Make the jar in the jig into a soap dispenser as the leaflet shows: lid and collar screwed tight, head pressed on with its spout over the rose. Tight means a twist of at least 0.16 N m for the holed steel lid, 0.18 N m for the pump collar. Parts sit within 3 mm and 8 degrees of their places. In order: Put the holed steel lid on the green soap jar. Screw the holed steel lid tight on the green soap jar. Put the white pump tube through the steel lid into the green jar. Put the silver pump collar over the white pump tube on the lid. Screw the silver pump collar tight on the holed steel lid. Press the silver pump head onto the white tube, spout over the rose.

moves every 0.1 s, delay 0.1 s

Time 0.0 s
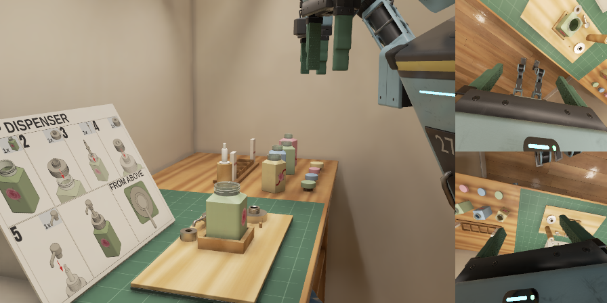C511 R549503513499600500513500401110e597452574 L536501420501600500486500599110e564474354

hold
B500502504
B501508514
B502516528
B503524540
B503529549
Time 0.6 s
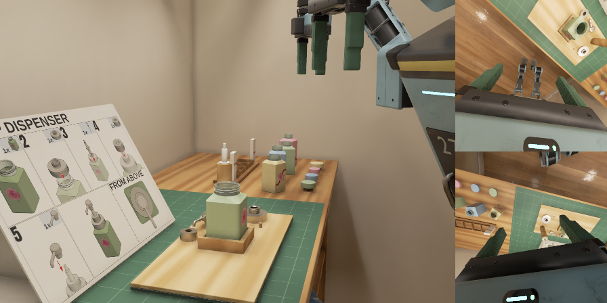C511 R545503501499600499520499402110e589452564 L539501407501600500479500598110e572474343

B503532554
B503531555
B503529551
B503525543
B502519532
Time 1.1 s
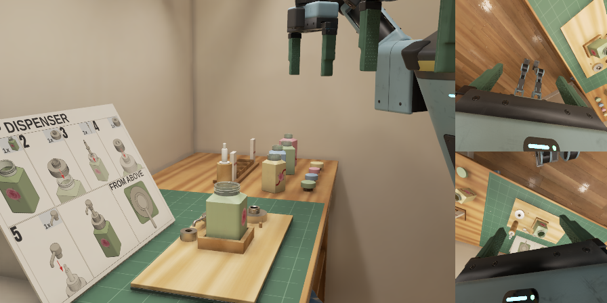C511 R539503462500600500540500408110e570452536 L553501369501600501460500591110e596474316

B501511519
hold
hold
hold
hold
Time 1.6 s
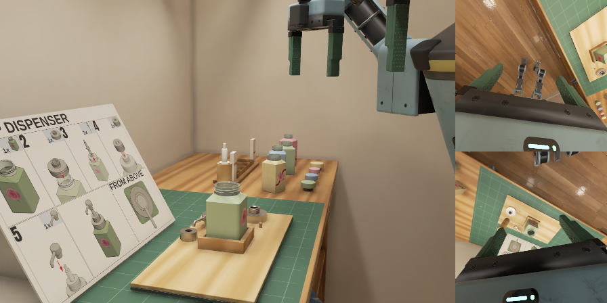C511 R539503460500600499542499409110e567452531 L555501367501600500458500591110e600474312

hold
hold
hold
R498505502500496500464
R496512505500491500500
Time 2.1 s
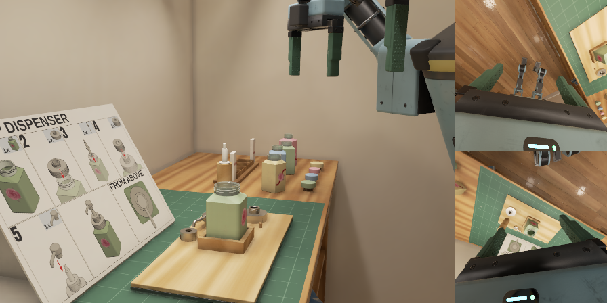C511 R539503459499600499544500410104e567453532 L555501366501600500458500591110e600474312

R492522509500483500500
R489532513500475500500
R486540516500468500500
R484544517500465500500
R484545517500464500500
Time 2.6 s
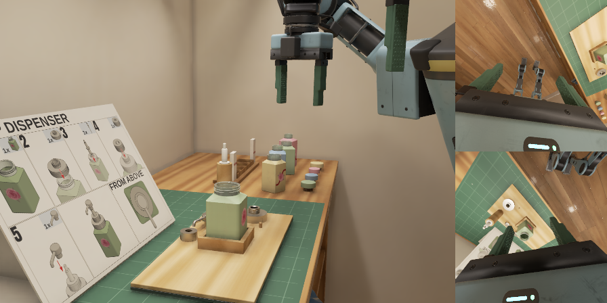C511 R532521466500600499581500441074e559468539 L555501366501600500458500591110e601474312

R484545518500463500500
R484545518500463500500
R485546518500464500500
R484546518500464501500
R484545518500463501500
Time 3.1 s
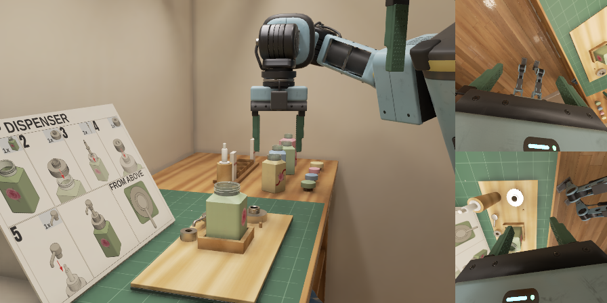C511 R523547476500600499600500507074e555490547 L555501366501600500458500591110e601474312

R484544518500464501500
R485542517501466500500
R487536514501471500500
R490529511500476501500
R493520508500484501500
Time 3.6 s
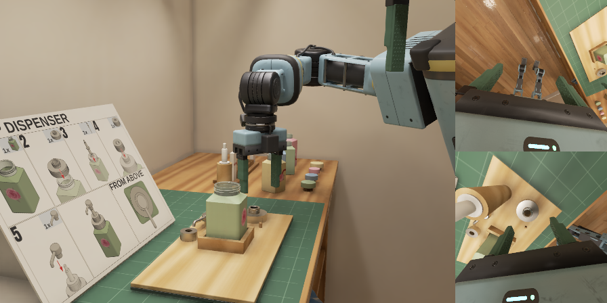C511 R515569485500600500577500563074e556501550 L555501366501600500458500591110e601474312

R495511505500490500500
R498505502
hold
hold
hold
hold
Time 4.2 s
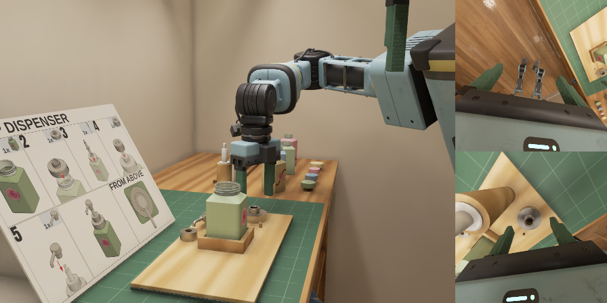C511 R514571486500600500574500568074e555501550 L555501366501600500458500591110e601474312

R499506499
R498512498
R498519499
R499522499
R500519499e494500496
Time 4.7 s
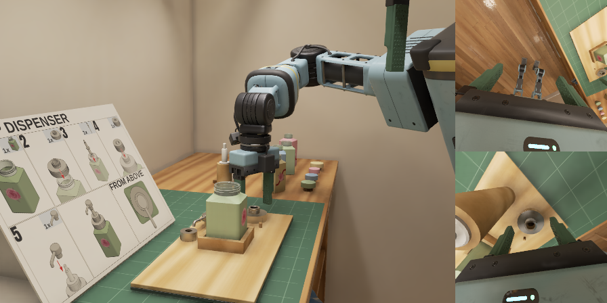C511 R514578485500600500574500568074e552498547 L555501366501600500458500591110e601474312

R500513500e496503497
R500507500e499501500
R500502500
hold
R500500500500500500470
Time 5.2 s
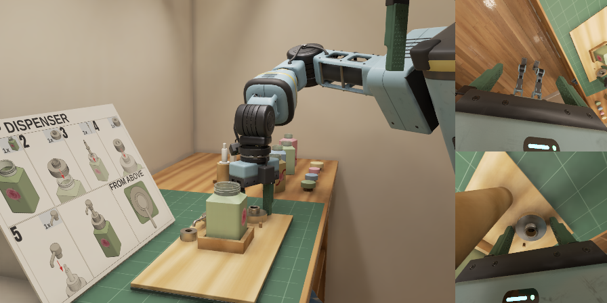C511 R514582485500600500574500568074e551498546 L555501366501600500458500591110e601474312

hold
hold
hold
hold
hold
R500492500
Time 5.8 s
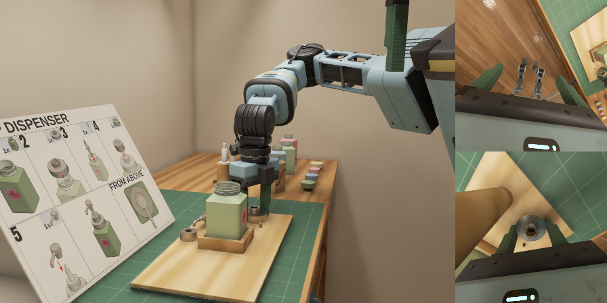C511 R514582485500600500574500568057e551498546 L555501366501600500458500591110e601474312

R499482499500499500500
R498469496500496500500
R496459493500491500500
R493455485500482500500
R489458477500473500500
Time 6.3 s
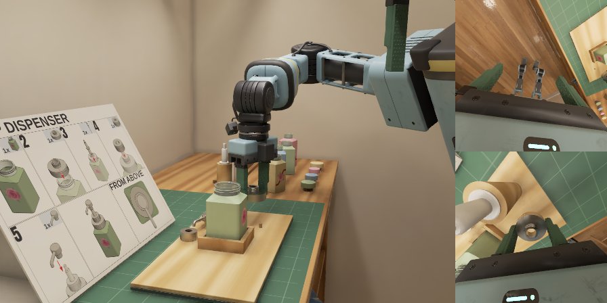C511 R512564482500600500563501578057e552493546 L555501366501600500458500591110e601474312

R486465470500465500500
R484471465500460500500
R483474463500457500500
R482475464500457500500
R483479465499457500500
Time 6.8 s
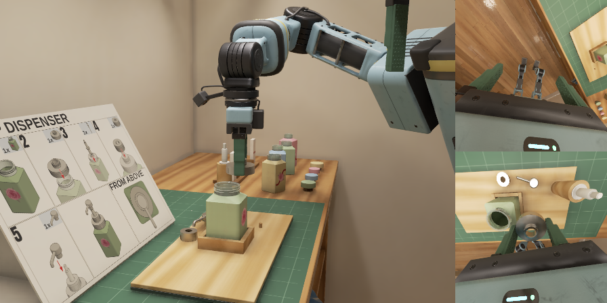C511 R504548463500600501493499600057e541475528 L555501366501600500458500591110e600474312

R485484468499458499500
R489495477499462500500
R493505485499468500500
R496510493500477500500
R499508498500487500500
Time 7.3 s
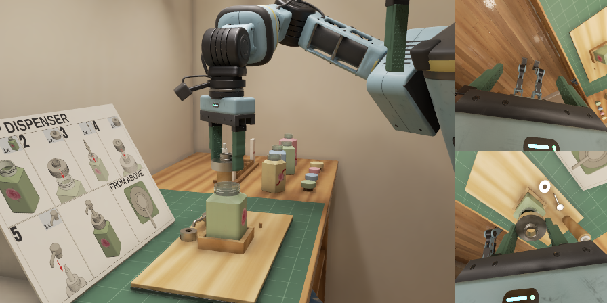C511 R499546451500600500435500576057e535474517 L555501366501600500458500591110e601474312

R500505500500494500500
hold
hold
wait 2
R501506499
R501512498
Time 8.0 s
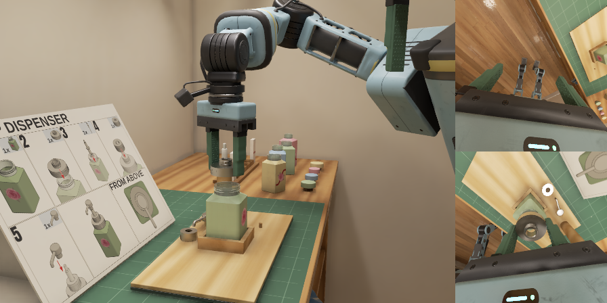C511 R499548451500600500431500572057e534475517 L555501366501600500458500591110e601474312

R501515498
R500513499
R500511500499500501500
R500508500
R500504500
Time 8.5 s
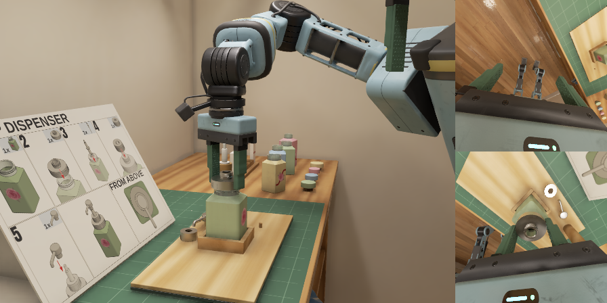C511 R499554451499600500431500572057e533477516 L555501366501600500458500591110e601474312

hold
R500503500
hold
R500503500500503499500
R500503500500515499500
R500503500500530499500
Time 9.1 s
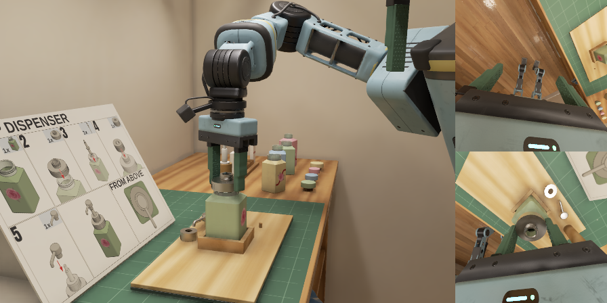C511 R499554451499600500434500575057e533476516 L555501366501600500458500591110e601474312

R500503500500544500500
R500503500500553500500
R500503500500556500500
R500503500500557500500
R500503500500557500500
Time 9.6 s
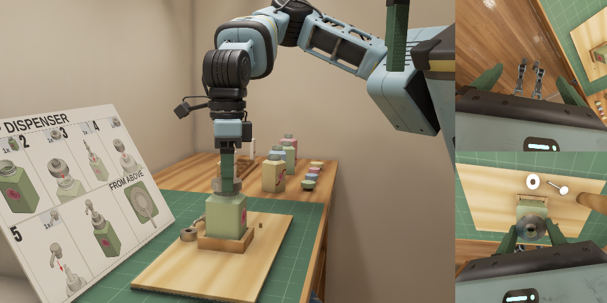C511 R499554451499600500517500599057e534472514 L555501366501600500458500591110e601474312

R500503500500557500500
R501503500500557500500
R501504500500557500500
R501504500500557500500
R501504500500557499500
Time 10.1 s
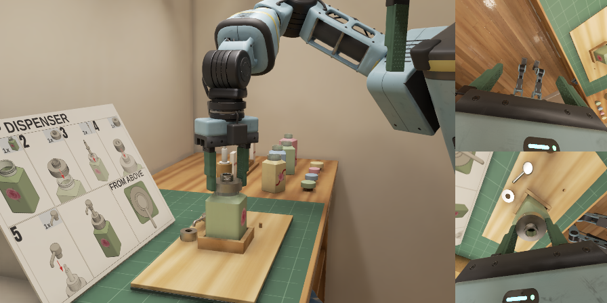C511 R499555451499600500594501534057e536466510 L555501366501600500458500591110e600474312

R501504500500557499500e504485485
R501504500501558499500
R502504499501558499500
R502504500501557499500
R501504500501557500500e503491487
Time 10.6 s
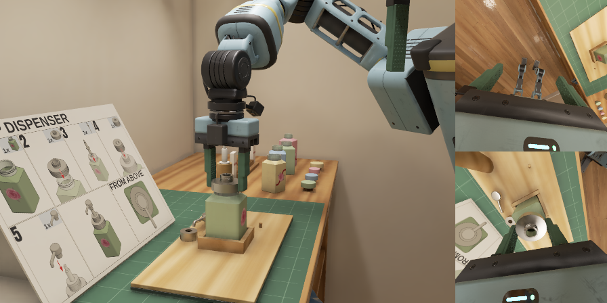C511 R499555451499600500575500434057e538458502 L555501366501600500458500591110e600474312

R501504500501557500500e500497494
R501504500500557500500e499500497
R501504500500557499500e499500498
R501504500501558499500e498501498
R501503499501558499500e498502499
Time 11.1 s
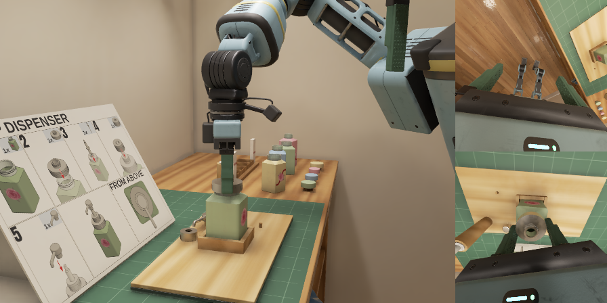C511 R499555451499600499479499402057e539457500 L555501366501600500458500591110e601474312

R501504500501557499500e499502499
R501504500501557500500e499502499
R501504500501557499500e498502499
R501503500501556499500e498502500
R501503500501549499500e497505504
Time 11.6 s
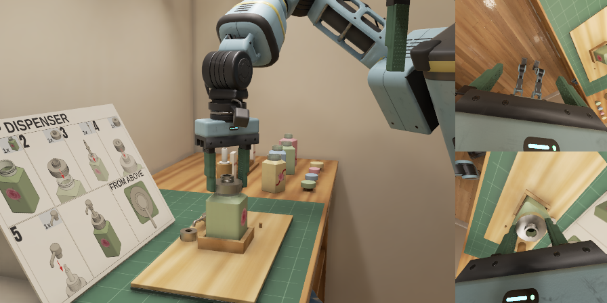C511 R498555451499600500404499470057e539457500 L555501366501600500458500591110e601474312

R501503500500536499514e494511510
R501503500500508499511e491521520
R501503500500479499500e489529525
R499501501500458499500
R499499501499448500500
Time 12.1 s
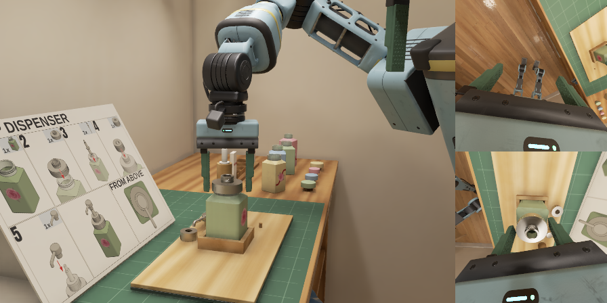C511 R499556450500600500401500486068e535467510 L555501366501600500458500591110e601474312

R500499500499444500500
R500500500500443500500
R500500500500444500500
R500500500500444500500
R500500500500443500500e497513507
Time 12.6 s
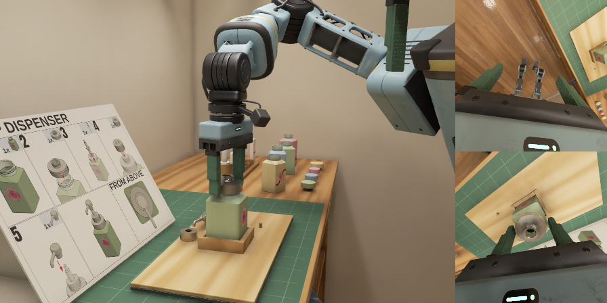C511 R499556451500600500463500407068e533473514 L555501366501600500458500591110e601474312

R500500500500443500500
R500500500500444499500
R500500500500444499500
R500500500500444500500
R500500500500443500500
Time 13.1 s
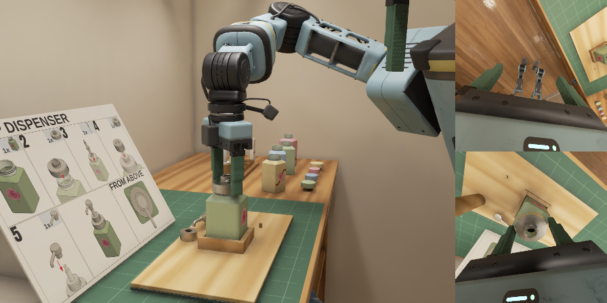C511 R499556451500600500563500422068e532478517 L555501366501600500458500591110e601474312

R500500500500443500500
R499500500499444500500e499510506
R500500501500444500500
R500500501500443500500
R500500500500443500500
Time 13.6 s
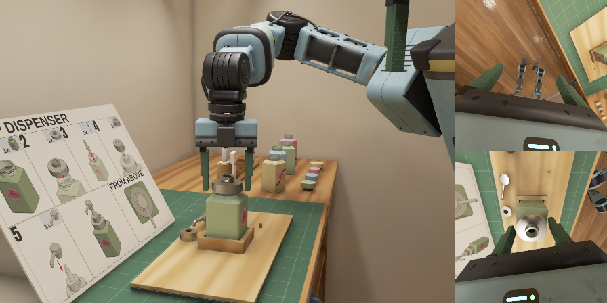C511 R499555451499600500598501518068e532482519 L555501366501600500458500591110e601474312

R500500500500443500500e498509502
R500500500500443500500
R500501500500445500500
R500500500500452500500
R500500500500463500477
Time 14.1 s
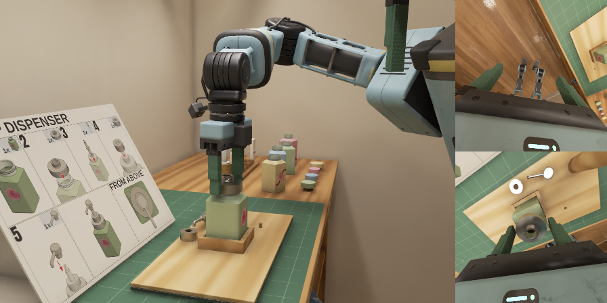C511 R499556451500600500534500594068e531485520 L555501366501600500458500591110e601474312

R500500500500479500500
hold
R500500500500499500500
hold
hold
R500500500500515500500
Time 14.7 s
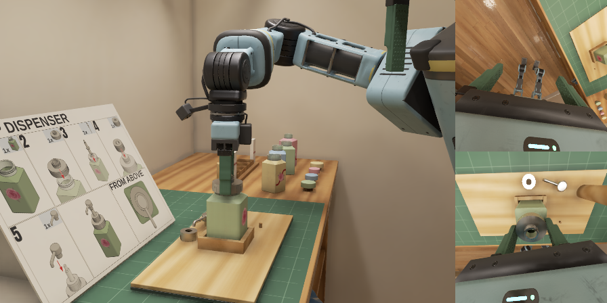C511 R499556451500600500508500600057e531485520 L555501366501600500458500591110e601474312

R500500500500531500500
R500500500500543500500
R500500500500549500500
R500500500500552500500
R500500500500552500500
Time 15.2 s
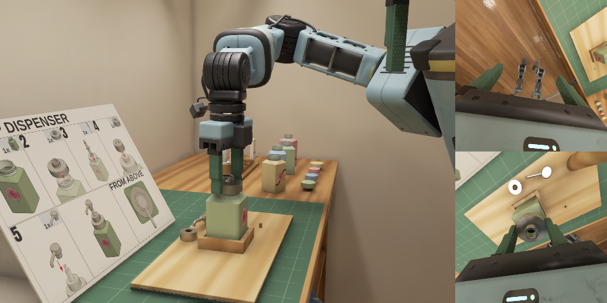C511 R499556451500600500569500572057e532482519 L555501366501600500458500591110e601474312

R500500499500553500500
R500501499500553500500
R500501499500553500500
R500501499500552500500
R500501500500552500500
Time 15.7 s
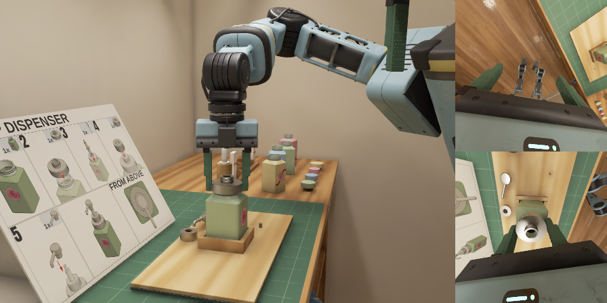C511 R499556451500600500598500481057e532478517 L555501366501600500458500591110e600474312

R500501500500553501500e501495498
R500501500501553500500
R499501500500553500500
R499501500500553500500
R499501500501552500500
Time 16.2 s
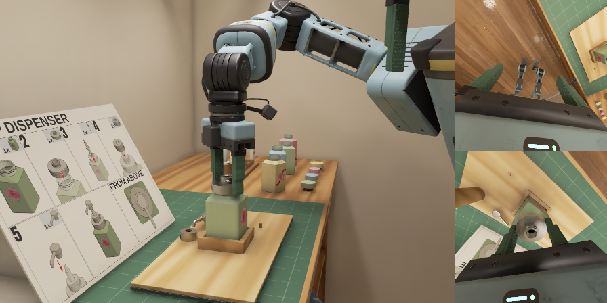C511 R499556451500600499538499407057e533474515 L555501366501600500458500591110e601474311

R500501500501552500500
R500501500501552500500
R500501500501544500500
R500501500501535500500
R500501501501525500500
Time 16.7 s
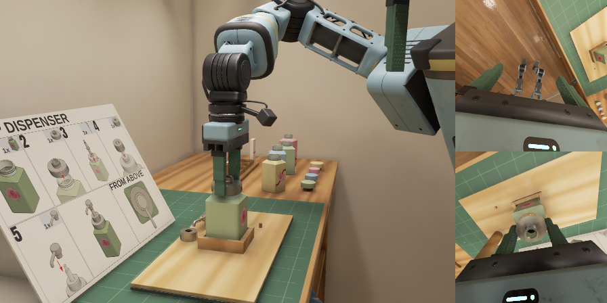C511 R499556450500600499451499413057e534469512 L555501366501600500458500591110e601474312

R500501501501518500500
R500501501501515500500
R500501500500514499500
R500500500500498500500
hold
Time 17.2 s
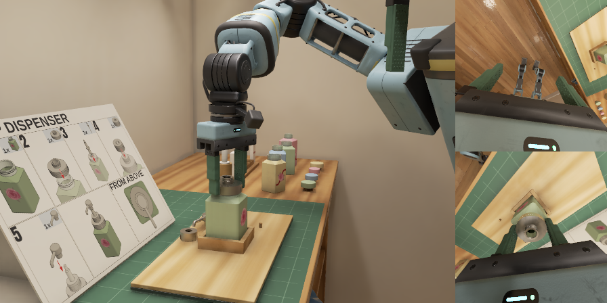C511 R499556450500600499428499431057e535468511 L555501366501600500458500591110e601474312

hold
hold
hold
R500500500500500500514
hold
hold
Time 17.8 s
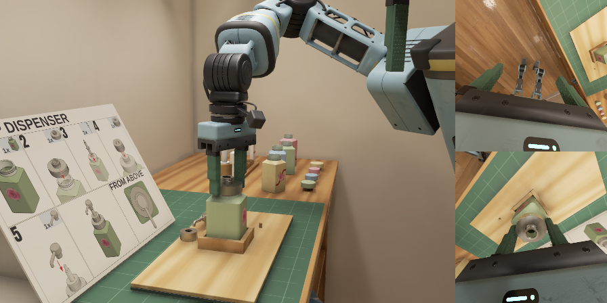C511 R499556450499600499432499426071e535468511 L555501366501600500458500591110e601474312

hold
R500499500
R500493500
R500484501500499499500
R499472505500496499500
R499463510500492500463
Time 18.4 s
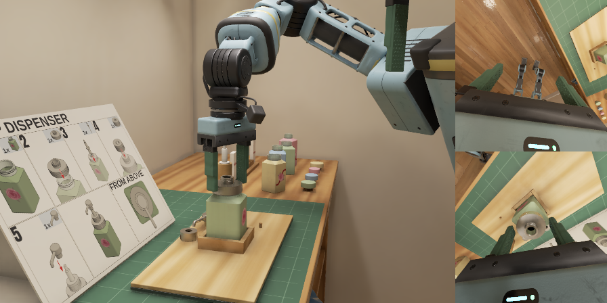C511 R499551451500600500433500425071e537466513 L555501366501600500458500591110e601474311

R499465518501484500500
R499473527501477499500
R498485538500468499500
R498494547500461499500
R498498550500459500500
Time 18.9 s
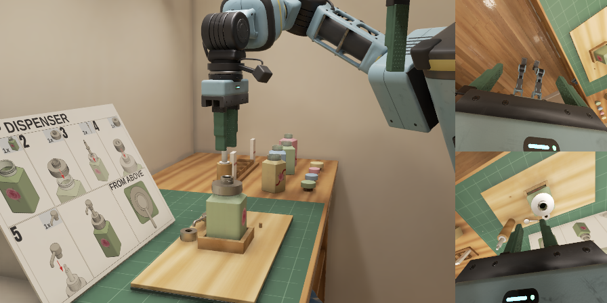C511 R498537468500600500478500402034e545471529 L555501366501600500458500591110e601474311

R498499548500460500500
R499500540500465500500
R499500533501472500500
R499500523501480500500
R499500514501488500500
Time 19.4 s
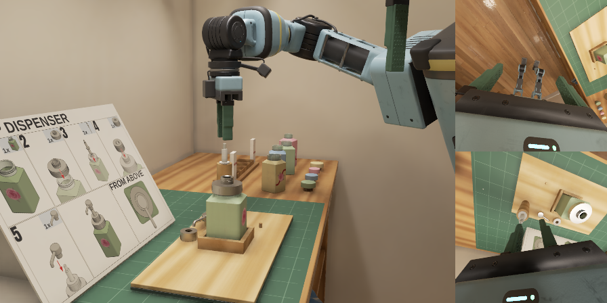C511 R497536489500600499536499407034e552484543 L555501366501600500458500591110e601474311

R500500506501495500500
hold
R500500500
R500500500500500500500
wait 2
R499505500
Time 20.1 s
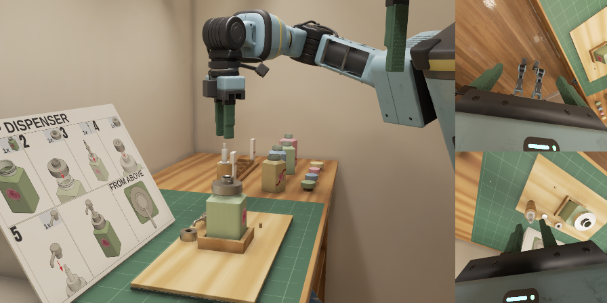C511 R497536490500600500540500409034e553485544 L555501366501600500458500591110e601474312

R499511501
R500517501
R500520501
R500522501
R501521500
